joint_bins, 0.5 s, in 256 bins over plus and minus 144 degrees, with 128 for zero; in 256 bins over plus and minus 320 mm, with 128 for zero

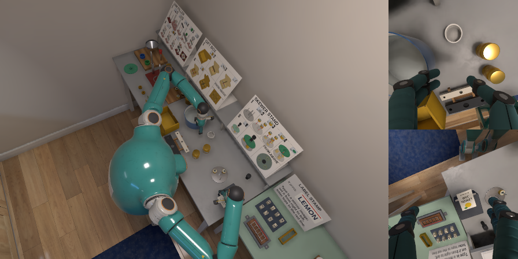R joints 71 76 -35 126 101 -106 -22, 360 -252 1033, 1 0 -100, 0 100 0, 126, tips 0 -75 146, 12 74 147, -12 74 147. L joints 76 87 -70 130 -90 78 -36, 353 284 915, 0 0 -100, -12 -99 0, 50, tips 0 34 146, 12 -33 147, -12 -33 146. Torso joints 469. Base. Camera 54 -447 2280, 17 46 -87, 97 -21 7

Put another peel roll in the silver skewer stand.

128 128 128 128 128 128 128 255 128 128 128 128 128 128 128 128 128 119 147 127 123 135 118 105 100 128 128 128 128 128 128 128 128 128 128 128 128 128
